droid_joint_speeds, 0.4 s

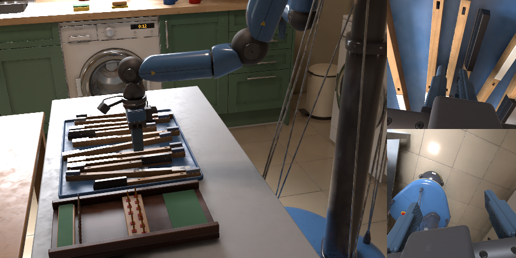R joints 65 -2 112 0 -110 -37, 221 -519 175, 0 0 -100, -48 -88 0, 94. L joints 18 12 74 0 -86 -168, 485 345 60, 0 0 -100, -50 87 0, 18. Torso joints 785. Base. Camera -27 1421 658, 28 -86 -42, -96 -29 -2

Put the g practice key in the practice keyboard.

[0.00, 0.00, 0.00, 0.00, 0.00, 0.00, 0.00, 0.01, 0.04, -0.14, 0.00, 0.11, -0.01, 0.81, 0.000, 0.000, 0.000, 0.000]
